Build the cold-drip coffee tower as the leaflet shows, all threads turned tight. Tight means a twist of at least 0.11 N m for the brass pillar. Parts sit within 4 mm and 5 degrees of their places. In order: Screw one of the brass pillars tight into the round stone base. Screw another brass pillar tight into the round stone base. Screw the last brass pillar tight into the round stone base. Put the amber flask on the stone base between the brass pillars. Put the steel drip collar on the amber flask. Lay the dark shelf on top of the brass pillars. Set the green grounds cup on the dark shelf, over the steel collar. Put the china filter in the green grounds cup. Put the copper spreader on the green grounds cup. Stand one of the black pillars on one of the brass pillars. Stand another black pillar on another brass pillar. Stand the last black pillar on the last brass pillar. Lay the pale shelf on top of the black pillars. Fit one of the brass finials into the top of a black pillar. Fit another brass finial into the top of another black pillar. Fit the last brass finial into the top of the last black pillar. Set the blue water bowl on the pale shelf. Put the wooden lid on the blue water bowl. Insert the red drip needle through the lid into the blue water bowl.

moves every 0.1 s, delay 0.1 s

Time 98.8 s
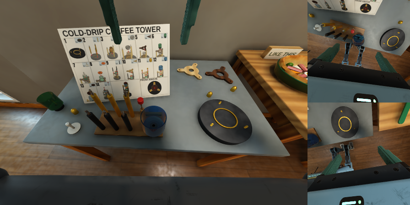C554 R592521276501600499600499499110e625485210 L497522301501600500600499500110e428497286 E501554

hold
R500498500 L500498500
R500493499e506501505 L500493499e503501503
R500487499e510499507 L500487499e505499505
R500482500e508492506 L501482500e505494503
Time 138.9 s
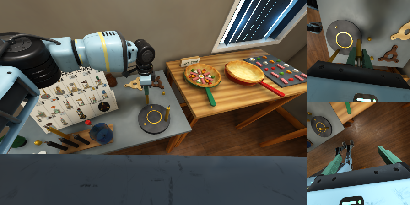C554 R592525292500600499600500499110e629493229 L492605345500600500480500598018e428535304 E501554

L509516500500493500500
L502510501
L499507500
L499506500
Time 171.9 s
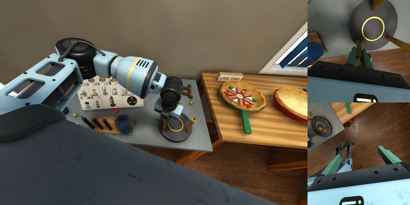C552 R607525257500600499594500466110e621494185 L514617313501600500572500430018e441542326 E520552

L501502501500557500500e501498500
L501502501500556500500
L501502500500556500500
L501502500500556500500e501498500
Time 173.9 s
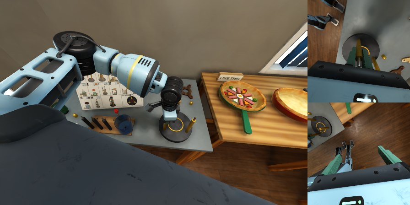C552 R607525257500600499594500466110e621494185 L514617313500600501498499600018e442538326 E520552

L500502500500500500511
hold
hold
hold
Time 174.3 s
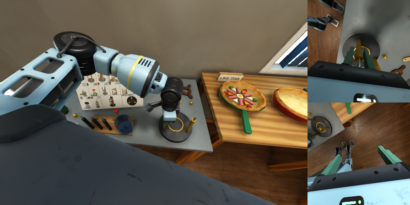C552 R607525257500600499594500466110e621494185 L514618313500600500499500600029e442539326 E520552

L500500500500497500500
L500500500500477500500
L500499500500454500500
L500499500500444500500e500499500
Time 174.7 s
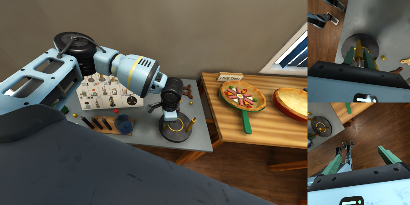C552 R607525257500600499594500466110e621494185 L514617313500600500475500597029e442539326 E520552

L500500500500441500500
L500500500500441500500
L500500500500441500500e500500500
L500500500500441500500
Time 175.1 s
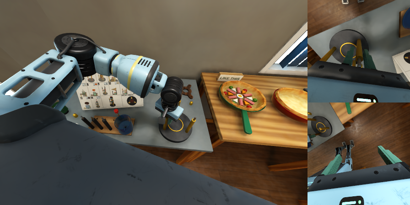C552 R607525257500600499594500466110e621494185 L514617313500600500405500532029e442540326 E520552

L500499500500441500500
L499500500500441500500e500501500
L500500500500440500500
L500500500500441500500
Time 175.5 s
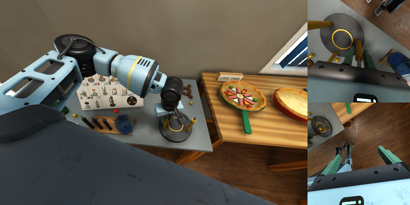C552 R607525257500600499594500466110e621494185 L514617313500600500416501446029e441540326 E520552

L500500500500442500500e500500500
L501500500500441500500
L501500500500441500500
L500500500500441500500e500501500
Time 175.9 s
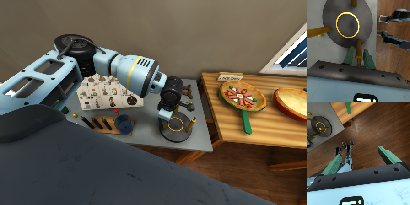C552 R607525257500600499594500466110e621494185 L514617313500600500477500403029e441541326 E520552

L499500500500441500500
L500500500500441500500e499501500
L500500500500441500500
L500500500500442500500e500501500
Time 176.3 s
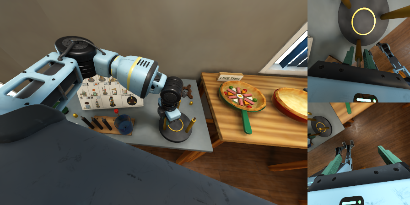C552 R607525257500600499594500466110e621494185 L514617313500600501562500421029e441542326 E520552

L500501500500441500500
L500500500500441500500e499501500
L500500499500441500500
L500500500500441499500e499501500
